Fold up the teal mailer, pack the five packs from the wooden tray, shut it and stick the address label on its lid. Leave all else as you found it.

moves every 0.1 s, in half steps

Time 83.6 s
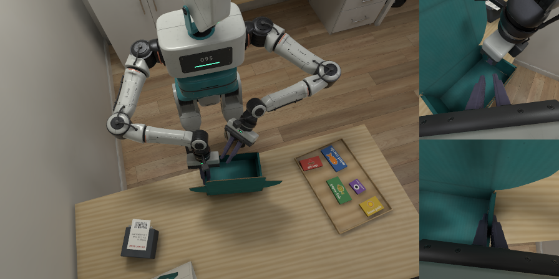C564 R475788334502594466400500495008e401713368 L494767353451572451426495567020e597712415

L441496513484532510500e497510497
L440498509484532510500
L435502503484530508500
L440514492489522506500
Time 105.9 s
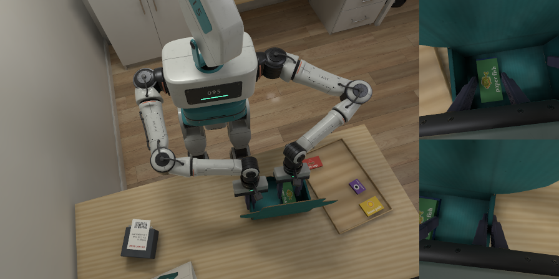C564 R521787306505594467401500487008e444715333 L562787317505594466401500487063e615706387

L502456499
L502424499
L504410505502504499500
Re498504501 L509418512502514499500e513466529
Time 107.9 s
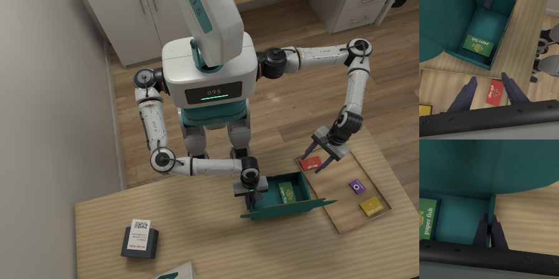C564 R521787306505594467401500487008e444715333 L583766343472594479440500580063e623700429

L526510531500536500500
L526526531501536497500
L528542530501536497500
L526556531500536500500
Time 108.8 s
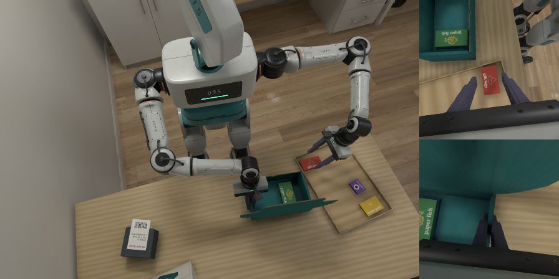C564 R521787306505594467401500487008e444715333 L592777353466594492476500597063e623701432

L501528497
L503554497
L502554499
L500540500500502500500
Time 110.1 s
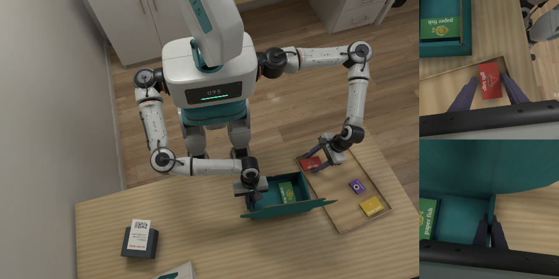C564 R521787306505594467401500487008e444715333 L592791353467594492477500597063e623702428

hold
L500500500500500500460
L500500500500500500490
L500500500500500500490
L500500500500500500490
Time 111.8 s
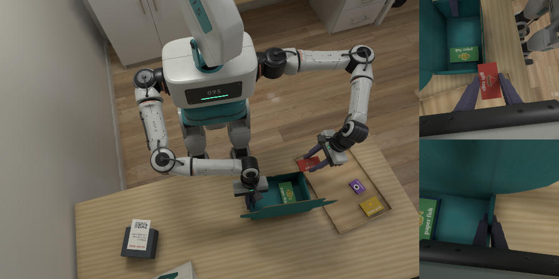C564 R521787306505594467401500487008e444715333 L580766343467594493480500598048e624701421

L424492432498506501500e490486408
L423496430498506501500
L423502435500506500500
L428518437498506501500
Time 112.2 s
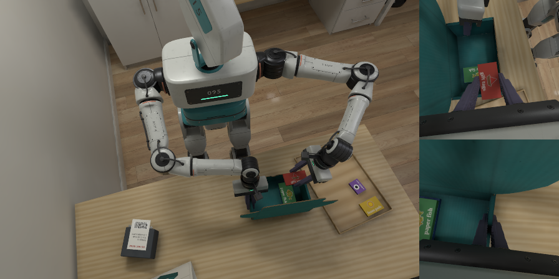C564 R521787306505594467401500487008e444715333 L563766328467594496485499599048e620698400

L440538445498504501500
L465566468
L488586490498502501500
L500578500
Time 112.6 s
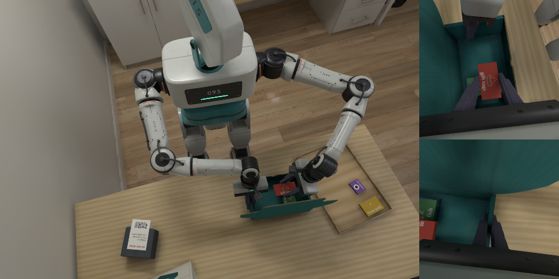C564 R521787306505594467401500487008e444715333 L557781322466594496488500599048e616703389

L503558501e499510498
Re502494499 L502530499e501502496
L502508499
hold
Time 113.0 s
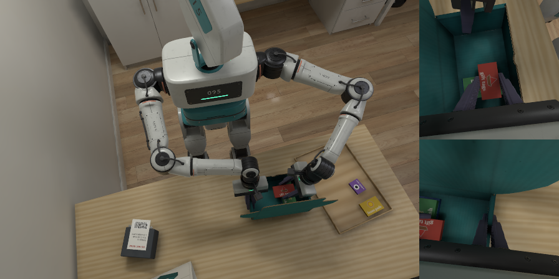C564 R521787306505594467401500487008e444714332 L557786322466594495487500599048e616704388

hold
L500500500500500500540
hold
hold
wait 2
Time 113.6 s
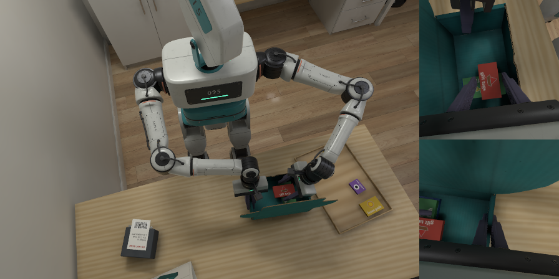C564 R521787306505594467401500487008e444714332 L557786322466594495487500599064e616704389

hold
hold
L501498502
L500494500
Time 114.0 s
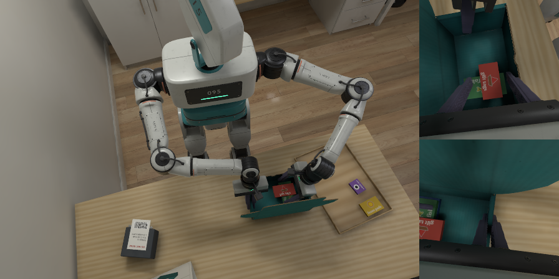C564 R522787306505594467401501486008e444714332 L557786322466594495487500599087e616704389

L500482500
L500468500
L502436499
L506412500500496500500
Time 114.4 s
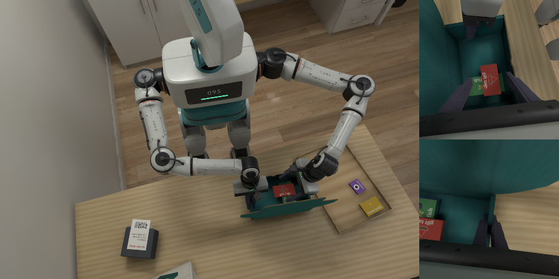C564 R522787306505594467401501487008e444714333 L557775322466594495487501599088e616702390

L531422504500484500500
L558448508503474501500
L576474509503466501500
L581494506500464500500
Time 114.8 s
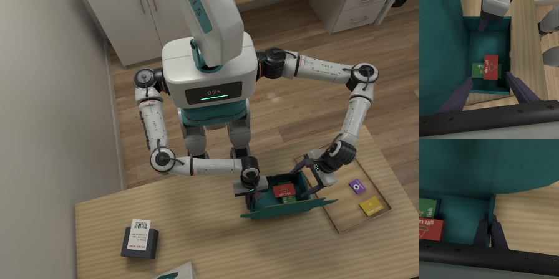C564 R522787306505594467401501487008e444714333 L570765323468594489466500594088e620699399

L584502508500462500500
L583502510500462500500
L582502508500462500500
L582502508500462500500
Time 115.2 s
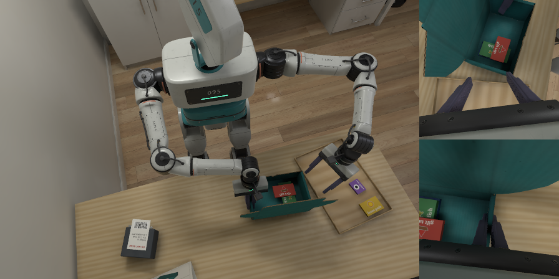C564 R522787306505594467401501487008e444714332 L588766326472594480441500581088e623700412

L582502508502462499500
L582502508501462497500
L582502508499462498500
L583502506500462500500
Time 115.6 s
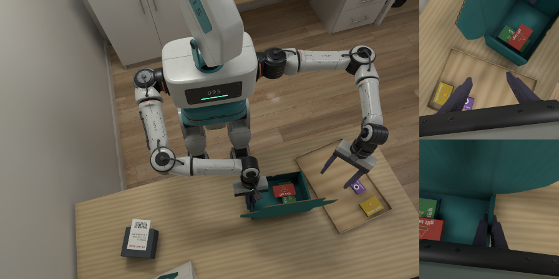C564 R522787306505594467401501487008e444714332 L606766328479594473420500560088e624700420

L575506496500462500500
L565510485499462498500
L555512476499462498500
L548514468500462500500
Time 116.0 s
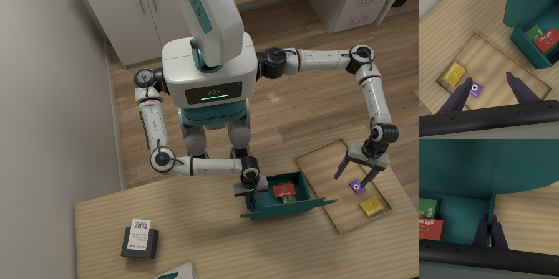C564 R522787306505594467401501487008e444714332 L620768324488594468406500535088e624701421

L544516465500462500500
Re500502500 L543516465500462500500e498494471
L543516467499462498500
L544514465499462498500
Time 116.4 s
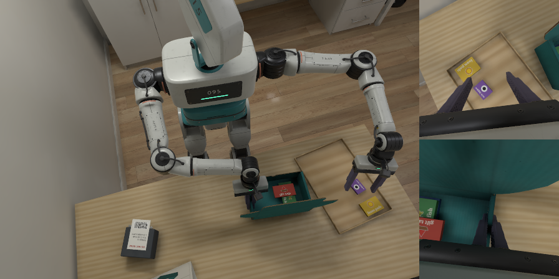C564 R522787306505594467401500487008e444714333 L628771318496594466401499510088e623700415

L543518467501464497500
L543516465499464498500
L543516465500462500500
L545516466500462500500
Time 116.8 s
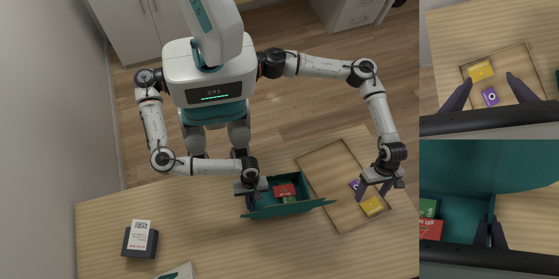C564 R522787306505594467401500487008e444714333 L639775309506594467402499479088e622701406

L546516464499462498500
L543516467499464498500
L525510480499478498500
L508504493
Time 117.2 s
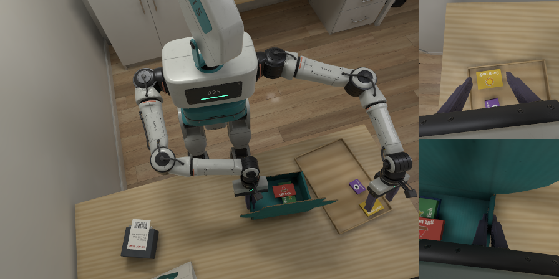C564 R522787306505594467401500487008e444714333 L646777304514594469409500459088e619702397

L502500499
hold
L500504500500500500507
L500528500
L499552498
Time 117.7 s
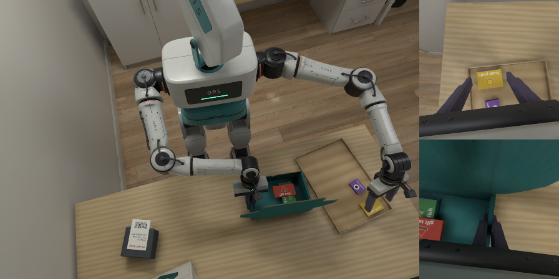C564 R522787306505594467401500487008e444714333 L646780304514594469409500459095e619702397

L501552497
L502538499
L500530500
L500526500
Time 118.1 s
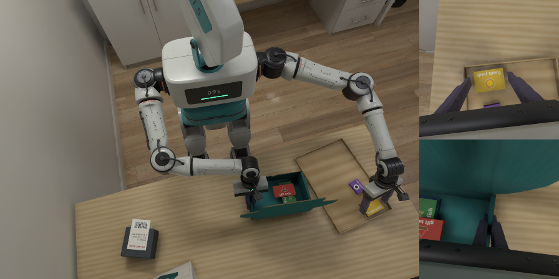C564 R522787306505594467401500487008e444714333 L646789304514594469409500459095e618706395

L500516500
hold
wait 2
L500500500500500500460
L500500500500500500460
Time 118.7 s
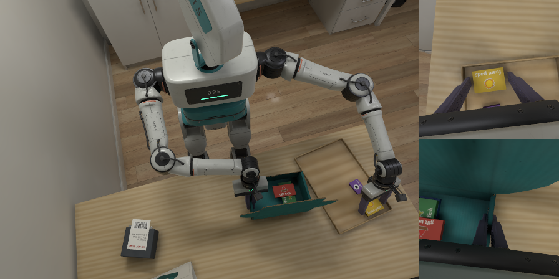C564 R522787306505594467401500487008e444714333 L646791304514594469409500459095e618706395

L500502500500500500460
hold
L499500498500500500460
L499500498500500500490
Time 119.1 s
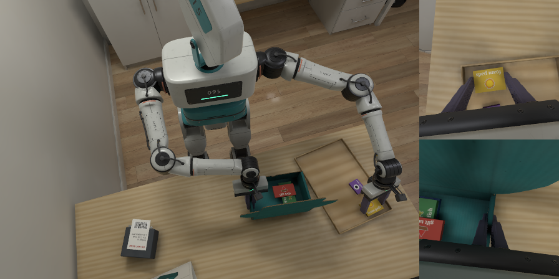C564 R522787306505594467401500487008e444714333 L646791304514594469409500459076e618706395

L500500500500500500490
L500500500500500500490
L500500500500500500490
hold
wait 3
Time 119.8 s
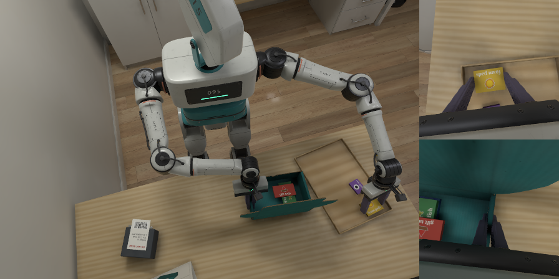C564 R522787306505594467401500487008e444714333 L646791304514594469409500459074e618706395

L498456501
L490414508e513462525
L465416528500504500500
L439444548501510502500
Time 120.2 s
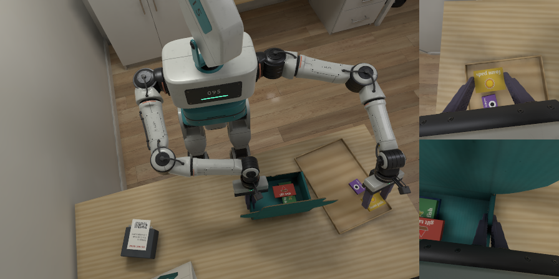C564 R522787306505594467401500487008e444715333 L641776308514594468408500461074e620701401

L424462560503512501500
L419468564503512501500
L417472564503512501500
L415474563501512502500
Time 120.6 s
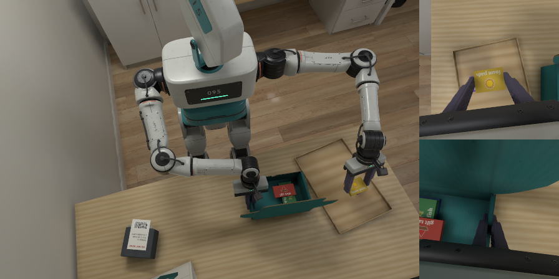C564 R522787306505594467401500487008e444715333 L623769321511594467405501469074e623700417

L408478551501510502500
L402484534503510501500
L396490513503510501500
L392498497503510501500
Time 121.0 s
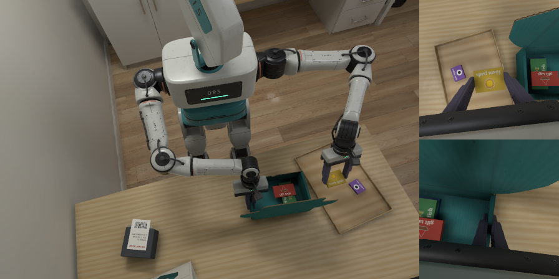C564 R522787306505594467401500487008e444715333 L602765327509594466403501476074e624700421

L391500489501510502500
L389500487501508502500e492488439
L391500489501508502500e487484430
L393500488501508502500
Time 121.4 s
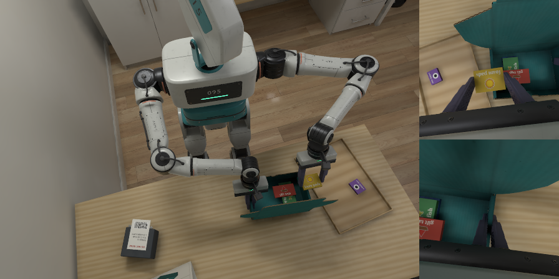C564 R522787306505594467401500487008e444714333 L578765324506594466402500482074e622697407

L393506488501508502500
L400518490500508500500
L433550492500506500500
L467580497
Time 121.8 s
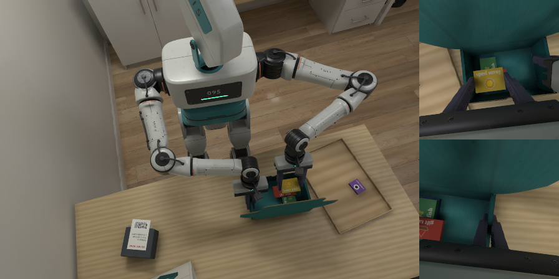C564 R522787306505594467401500487008e444715332 L560773322505594467401501487074e617698391

L491580499
L497560499e498518494
L500532500e499508498
Le500502500
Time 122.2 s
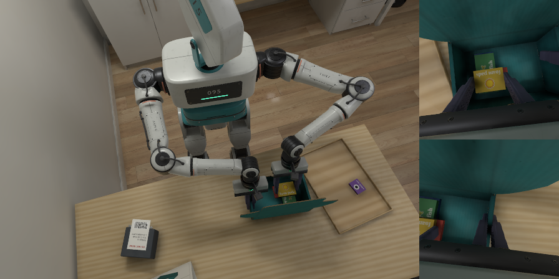C564 R522787306505594467401500487008e444714333 L560784322505594466401500487074e616702388

hold
hold
L502500499500500500510
hold
L500500500
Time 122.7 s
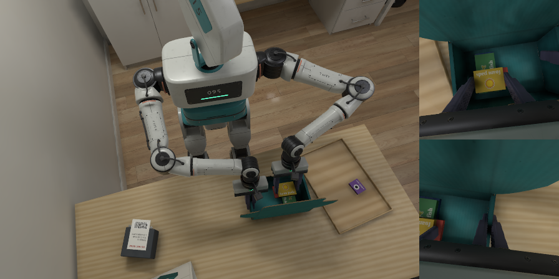C564 R522787306505594467401500487008e444714333 L560784322505594466401500487084e616703388

hold
hold
L500498500
L500494500
L500484500
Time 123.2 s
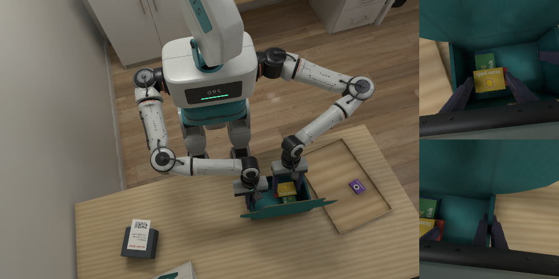C564 R522787306505594467401500487008e444714333 L560783322505594466401500487084e616702389

L502470499
L504440499
L513416500
L546432504500496500500
